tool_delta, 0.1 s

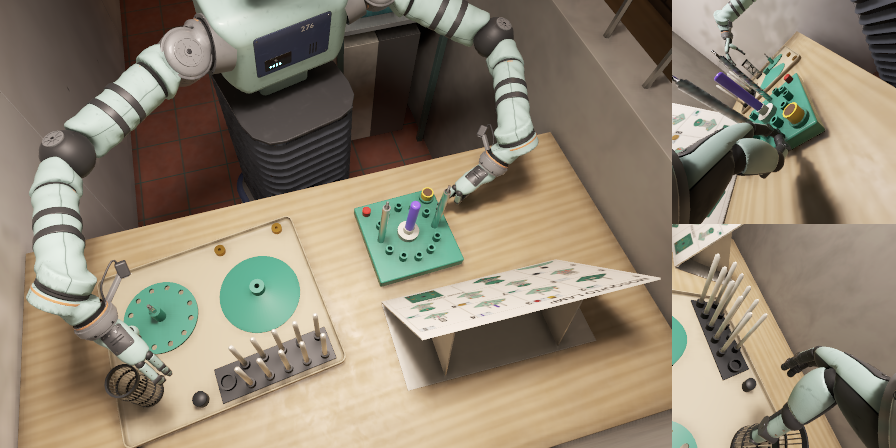R -328 824 173, 1 100 0, 68 -1 -73, 75, tips 13 -4 105, 20 83 106, 5 83 106. L 287 965 570, -4 100 -3, 79 5 61, 0, tips 28 -65 80, 24 -92 102, 5 -34 54. Base. Camera 1000, 0 89 46, 100 1 0

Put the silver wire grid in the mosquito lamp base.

R459495504500499504501t501500499i500500500m500500500 L500505512495500500500t500500500i498523504m500499500 B500500500
